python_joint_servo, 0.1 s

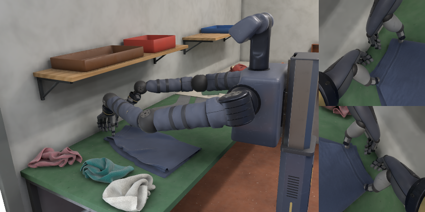R joints 79 8 -77 41 74 -53 1, 748 -35 42, 0 0 -100, 85 52 0, 62, tips 15 8 125, 21 85 125, 4 86 125, -13 86 122, -28 88 109. L joints 75 9 -61 40 64 -58 -8, 755 72 43, 0 0 -100, -84 54 0, 57, tips 15 -11 125, 21 -83 125, 4 -83 125, -12 -83 122, -28 -85 109. Torso joints 605. Base. Camera -194 1172 647, 48 -82 -32, -87 -49 -5
right.servo_j([1.381, 0.140, -1.336, 0.723, 1.286, -0.917, 0.015])
right.gripper.move(0.062)
right.move_thumb(0.015, 0.008, 0.125)
right.move_index(0.021, 0.085, 0.125)
right.move_middle(0.004, 0.086, 0.125)
right.move_ring(-0.013, 0.086, 0.122)
right.move_little(-0.028, 0.088, 0.109)
left.servo_j([1.300, 0.158, -1.057, 0.703, 1.121, -1.013, -0.141])
left.gripper.move(0.057)
left.move_thumb(0.015, -0.011, 0.125)
left.move_index(0.021, -0.083, 0.125)
left.move_middle(0.004, -0.083, 0.125)
left.move_ring(-0.012, -0.083, 0.122)
left.move_little(-0.028, -0.085, 0.109)
torso.move(0.605)
base.move(0.000, 0.000, 0.000)

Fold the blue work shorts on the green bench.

right.servo_j([1.366, 0.144, -1.340, 0.734, 1.275, -0.904, 0.024])
right.move_middle(0.004, 0.085, 0.125)
right.move_little(-0.028, 0.088, 0.110)
left.servo_j([1.283, 0.161, -1.058, 0.708, 1.115, -0.999, -0.141])
left.gripper.move(0.058)
left.move_ring(-0.012, -0.084, 0.122)
